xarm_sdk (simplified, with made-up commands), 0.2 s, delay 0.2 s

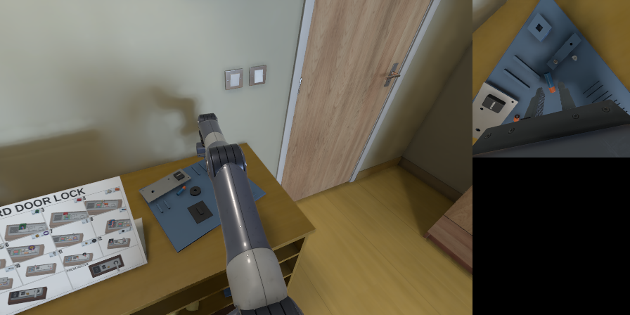R 707 -219 58, -1 1 -100, -42 -91 -1, 30. Base. Camera 14 105 734, 64 -43 -64, -55 -83 0
arm.set_servo_cartesian([706.6, -219.0, 58.3, -179.7, 0.6, -25.0])
arm.set_gripper_position(232)
base.move(0.0, 0.0, 0.0)

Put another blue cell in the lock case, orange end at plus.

arm.set_servo_cartesian([708.2, -219.3, 49.6, -179.8, 0.2, -25.5])
base.move(0.0, -0.1, 0.0)
